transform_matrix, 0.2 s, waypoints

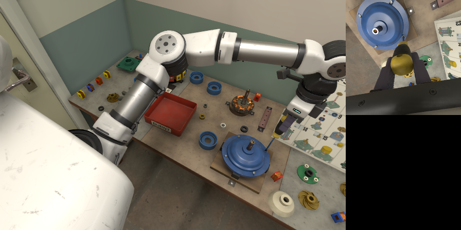R 673 -371 1029, 0 1 -100, 97 -23 -1, 30. Base. Camera 199 -266 1499, 54 34 -77, 53 -85 -1
matrix: 0.227 0.974 -0.005 0.673 0.974 -0.227 0.010 -0.371 0.009 -0.007 -1.000 1.029; gripper: 0.030
base: 0.000 0.000 0.000

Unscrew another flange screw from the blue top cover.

matrix: 0.234 0.972 -0.006 0.673 0.972 -0.234 0.008 -0.371 0.006 -0.008 -1.000 1.031; gripper: 0.020
